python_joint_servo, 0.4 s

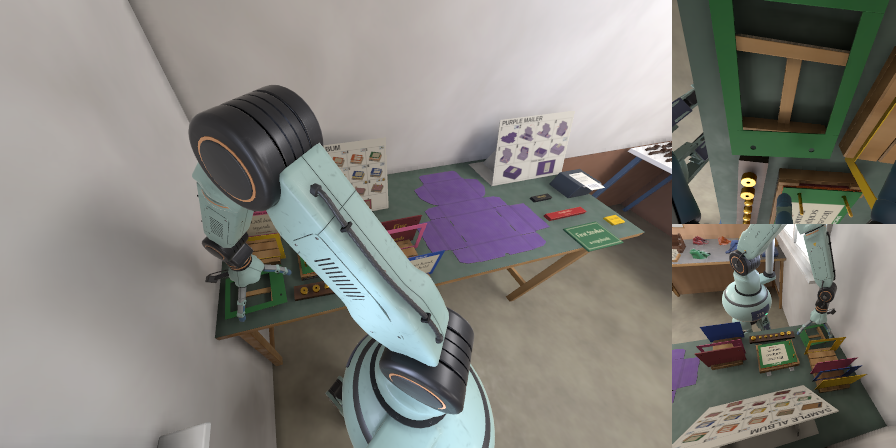R joints -17 32 114 -7 28 74, 427 125 63, 2 -2 -100, 62 -78 3, 142, tips 0 -104 132, 90 52 133, -90 52 133. Torso joints 302. Base. Head -43 50. Camera 27 157 731, 47 -45 -76, -69 -73 0
arm.servo_j([-0.289, 0.566, 1.984, -0.118, 0.486, 1.291])
arm.gripper.move(0.142)
arm.move_thumb(0.000, -0.104, 0.132)
arm.move_index(0.090, 0.052, 0.133)
arm.move_middle(-0.090, 0.052, 0.133)
torso.move(0.302)
base.move(0.000, 0.000, 0.000)
head.move(-0.757, 0.865)

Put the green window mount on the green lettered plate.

arm.servo_j([-0.268, 0.633, 1.956, -0.069, 0.464, 1.332])
arm.move_thumb(0.000, -0.105, 0.132)
arm.move_index(0.090, 0.052, 0.132)
arm.move_middle(-0.090, 0.052, 0.132)
head.move(-0.755, 0.865)
